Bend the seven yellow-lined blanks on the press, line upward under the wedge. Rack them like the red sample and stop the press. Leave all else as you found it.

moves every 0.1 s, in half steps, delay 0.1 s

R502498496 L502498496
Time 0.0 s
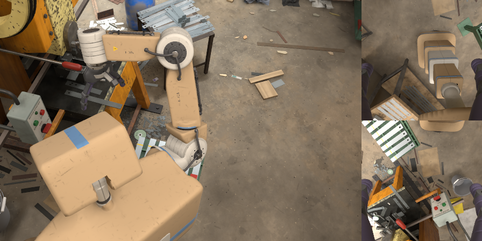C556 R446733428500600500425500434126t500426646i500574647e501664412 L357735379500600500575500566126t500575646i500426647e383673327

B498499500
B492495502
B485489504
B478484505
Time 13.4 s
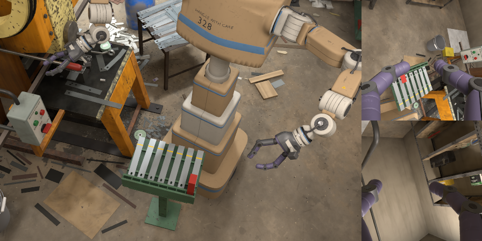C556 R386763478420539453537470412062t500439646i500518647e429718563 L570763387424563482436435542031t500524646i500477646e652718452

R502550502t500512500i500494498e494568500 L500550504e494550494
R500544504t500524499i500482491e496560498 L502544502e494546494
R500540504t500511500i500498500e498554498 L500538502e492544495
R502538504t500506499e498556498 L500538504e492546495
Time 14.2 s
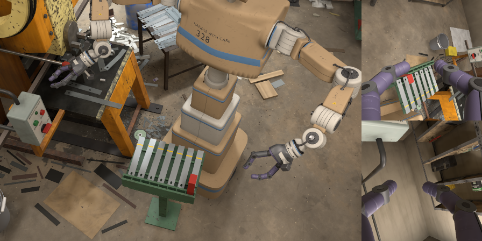C556 R386783478420538453537470412033t500460646i500509647e428743565 L570783387424563482436435542031t500524646i500477646e652738451

R500542504t500505500e498556498 L500542504e492546495
R502538502t500505500e500554496 L500538504e492546495
R502540502t500505500e500554496 L500540504e492546495
R502544502t500505500e498556496 L500544502e492548495
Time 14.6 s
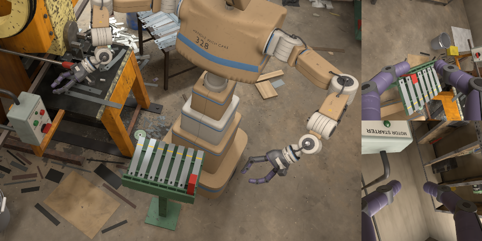C556 R386792478420538453537470412028t500465646i500510647e427754565 L570792387424563482436435542031t500524646i500477646e652748451

R500542504t500505500e498556498 L500542502e492548495
R500540504t500505500e498556498 L502542504e494548494
R502542504t500506500e500554496 L502540504e494546494
R502544502t500506500e500556496 L500542504e492548495
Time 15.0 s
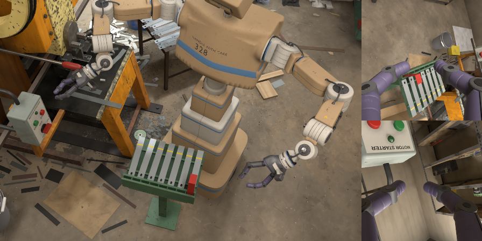C556 R386802478420538453537470412022t500471646i500510647e426766565 L570802387424563482436435542031t500524646i500477646e652758450

R502544502t500506500e498556496 L500544502e491548493
R500538504t500506500e500552496 L500540502e492544495
R500536504t500506500e500550496 L500536502500500500500e494542494
R500542504t500506500e500556496 L500540504e494548494
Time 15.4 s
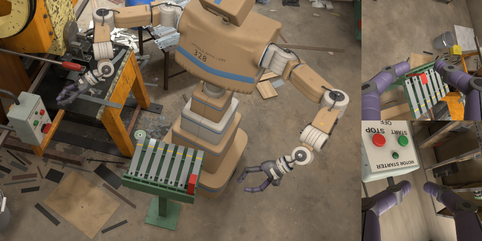C556 R386811478420539453537470412015t500479646i500510647e426777565 L570812387424563482436435542031t500524646i500477646e652768450

R502548502t500506500e498560496 L500546504e494552494
R502546502t500506500e498560494 L500546504e494552494
R502544502t500503499i500497499e498558496 L500544502e494550494
R500542502t500512494i500482491e498558496 L500542504e494550494
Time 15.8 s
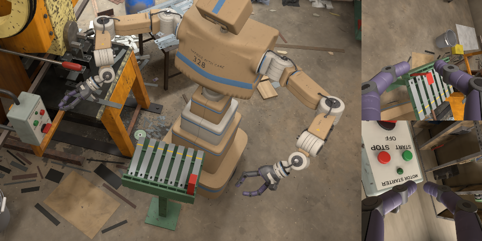C556 R386821478420538453537470412007t500486646i500510647e425789565 L570821387424563482436435542031t500524646i500477646e652778450

R500544502t500502500i500501500e498558496 L500542504e496550494
R502542504i500505502e498558494 L500542504e494550494
R502544504e498560494 L500544502e493552493
R502544502e498562494 L500544502e493552493
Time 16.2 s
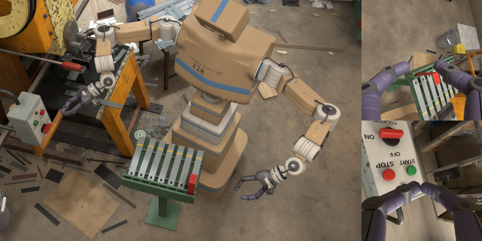C556 R386831478420538453537470412001t500490645i500507645e425801565 L570831387424563482436435542031t500524646i500477646e653789449

R502544502e498564494 L500546502e495552492
R502538502e500560494 L500540504e496550494
R502536504e500558494 L502536504e495548492
R502528504e499552492 L500528504e493544493
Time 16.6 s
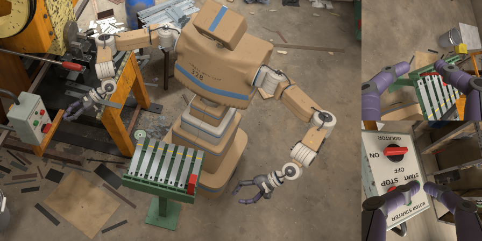C556 R386840478420539453537470412004t500489646i500510647e424814565 L570840387424563482436436542031t500524646i500477646e653800448

R500520502e499544492 L500520502e493534493
R500512502e500534494 L500512502e493522493
R502506504e502524496 Le494514494
Re500514498
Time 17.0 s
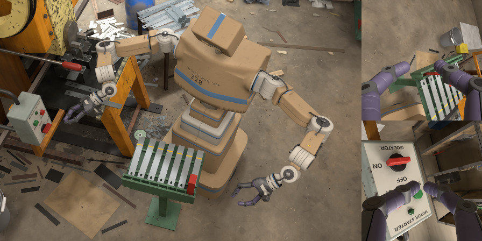C556 R386846478420538453537470412004t500489646i500510647e424824564 L570846387424563482436435542031t500524646i500477646e653807448

R502498502
hold
hold
hold
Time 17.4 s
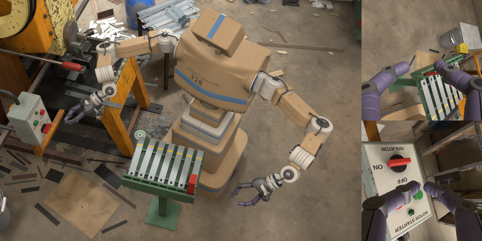C556 R386846478420538453537470412004t500489646i500510647e424825564 L570846387424563482436435542031t500524646i500477646e653808448

R492492497
R479486486
R458478471
R439470459
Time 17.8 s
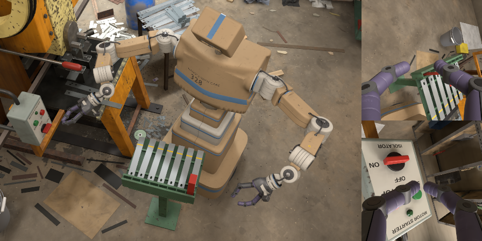C556 R384845477420539453537470412004t500489646i500510647e424825564 L570846387424563482436435542031t500524646i500477646e653808448

R427466460
R427468468
R436478483
R445486492
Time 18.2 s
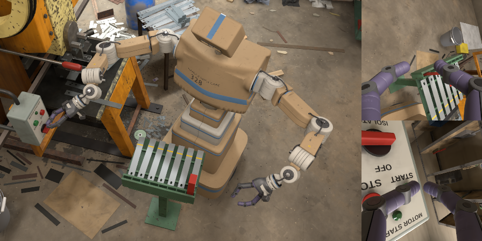C556 R367839468420539454537470412004t500489646i500510647e425820559 L570846387424563482436435542031t500524646i500477646e653808448

R456492502
R466496505
R476496506
R482496505
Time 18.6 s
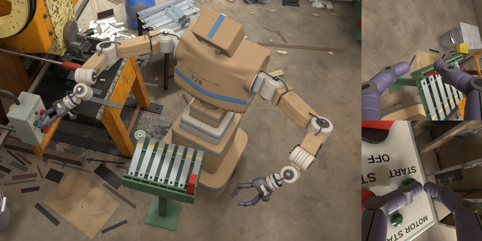C556 R359838467421539453537470412000t500494644i500510647e426818557 L571846387424563482436435542031t500524646i500477646e653808448

Rt500494503
Rt500492503
R500498506t500491504
R512498505t500490504
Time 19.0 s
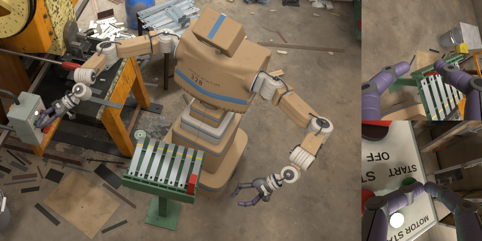C556 R359838467421539453538470412000t500495643i500510647e426818557 L571846387424563482436435542031t500524646i500477646e653808448

R533500505498500502500t500489505
R555502506500496502500t500490504e497504510
R579502506500488504500t500498501e494506523
R591502509501482508500t500504498e491510533
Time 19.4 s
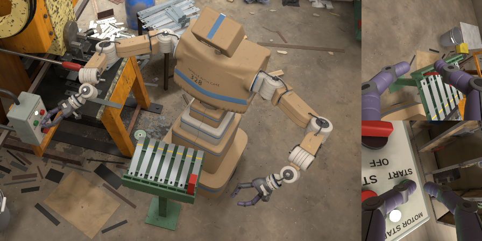C556 R365838467421538452539470413009t500485648i500510647e425819559 L570846387424563482436435542031t500524646i500477646e653808448

R589506515501476512500t500505498
R586510521501470514500
R582510526501464514500
R580512526501462516500
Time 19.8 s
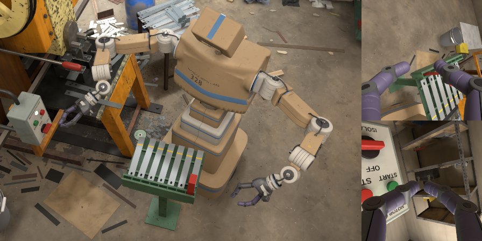C556 R386840470428531437558475422005t500489646i500510647e423821570 L570846387424563482436435542031t500524646i500477646e653808448

R578510524499462516500
R578510526499464516500
R578510526501464518500
R576512524502464520500
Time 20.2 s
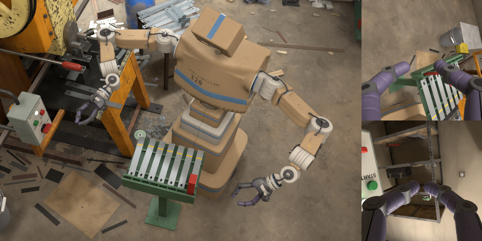C556 R402842474444524421578484440005t500489646i500510647e422823586 L570846387424563482436435542031t500524646i500477646e653808448

R578516522502464522500
R578520520500468524500
R578524516500472528500
R577530514501476532500
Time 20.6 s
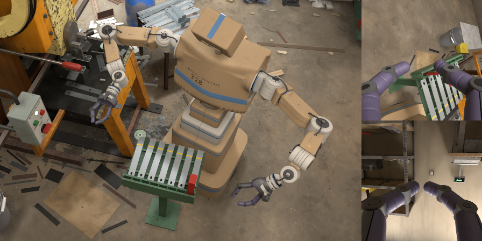C556 R419847478461517410592499460005t500489646i500510647e424825595 L570846387424563482436435542031t500524646i500477646e653808448

R573534510501480534500
R569538509501484536500e504546472
R567540507501488538500
R562540503501492538500
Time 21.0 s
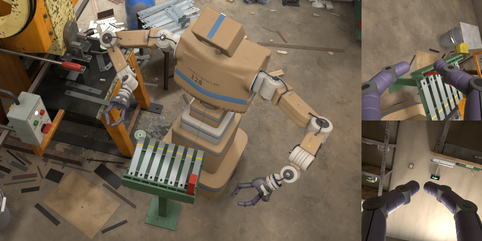C556 R435854480471511405594524474005t500489646i500510647e425833594 L570846387424563482436435542031t500524646i500477646e653808448

R554538502501494534500
R546532502498496530500
R532520503500498522500
R518512503499500514500
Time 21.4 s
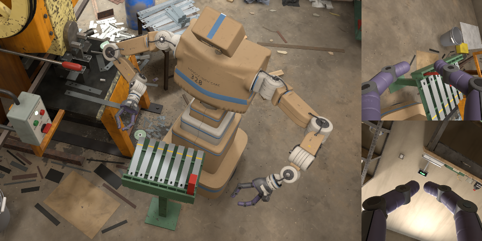C556 R446862480473505404587544478005t500489646i500510647e428847587 L570846387424563482436435542031t500524646i500477646e653808448

R510504501
hold
hold
hold
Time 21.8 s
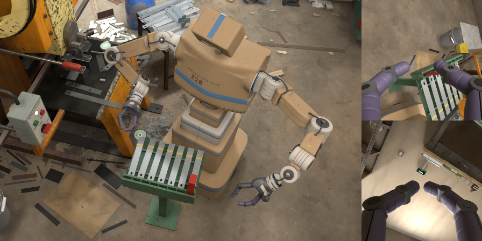C556 R448863480473503404585548478005t500489646i500510647e430850585 L570846387424563482436435542031t500524646i500477646e653808448

hold
B497495496
B492484487
B485473476
